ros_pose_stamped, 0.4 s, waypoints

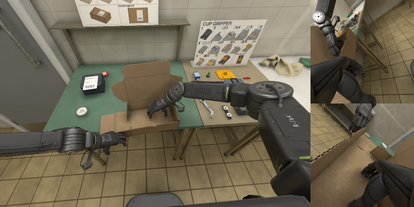R 511 -48 864, 0 1 -100, -3 100 1, 68, tips 12 -2 104, 17 80 106, 4 79 104, -11 80 102, -24 81 90. L 345 150 875, 0 0 -100, -48 88 0, 61, tips 13 -3 104, 18 -76 105, 3 -76 105, -10 -77 102, -23 -78 91. Base. Camera 126 -5 1437, 63 -5 -77, -7 -100 0
right_pose: {position: {x: 0.5106, y: -0.0477, z: 0.8638}, orientation: {x: -0.015, y: 1.000, z: 0.004, w: 0.002}}
right_gripper: {position: 0.0684}
right_thumb: {thumb_x: 0.0122, thumb_y: -0.0018, thumb_z: 0.1042}
right_index: {index_x: 0.0174, index_y: 0.0797, index_z: 0.1055}
right_middle: {middle_x: 0.0035, middle_y: 0.0788, middle_z: 0.1043}
right_ring: {ring_x: -0.0109, ring_y: 0.0804, ring_z: 0.1017}
right_little: {little_x: -0.0238, little_y: 0.0806, little_z: 0.0896}
left_pose: {position: {x: 0.3453, y: 0.1505, z: 0.8747}, orientation: {x: 0.248, y: -0.969, z: -0.001, w: 0.002}}
left_gripper: {position: 0.0612}
left_thumb: {thumb_x: 0.0127, thumb_y: -0.0026, thumb_z: 0.1045}
left_index: {index_x: 0.0178, index_y: -0.0764, index_z: 0.1055}
left_middle: {middle_x: 0.0034, middle_y: -0.0765, middle_z: 0.1050}
left_ring: {ring_x: -0.0104, ring_y: -0.0769, ring_z: 0.1021}
left_little: {little_x: -0.0228, little_y: -0.0777, little_z: 0.0907}
base: {forward: 0.0000, left: 0.0000, turn_left: 0.000}

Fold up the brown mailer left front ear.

right_pose: {position: {x: 0.5101, y: -0.0490, z: 0.8552}, orientation: {x: -0.015, y: 1.000, z: 0.000, w: -0.001}}
right_gripper: {position: 0.0685}
right_thumb: {thumb_x: 0.0125, thumb_y: -0.0002, thumb_z: 0.1045}
right_index: {index_x: 0.0183, index_y: 0.0796, index_z: 0.1055}
right_middle: {middle_x: 0.0035, middle_y: 0.0817, middle_z: 0.1064}
right_ring: {ring_x: -0.0109, ring_y: 0.0805, ring_z: 0.1016}
right_little: {little_x: -0.0236, little_y: 0.0802, little_z: 0.0897}
left_pose: {position: {x: 0.4124, y: 0.1619, z: 0.8763}, orientation: {x: 0.175, y: -0.985, z: -0.003, w: 0.003}}
left_gripper: {position: 0.0615}
left_thumb: {thumb_x: 0.0127, thumb_y: -0.0023, thumb_z: 0.1045}
left_index: {index_x: 0.0178, index_y: -0.0765, index_z: 0.1054}
left_middle: {middle_x: 0.0034, middle_y: -0.0766, middle_z: 0.1050}
left_ring: {ring_x: -0.0104, ring_y: -0.0770, ring_z: 0.1021}
left_little: {little_x: -0.0229, little_y: -0.0778, little_z: 0.0907}
base: {forward: -0.0001, left: 0.0001, turn_left: 0.000}
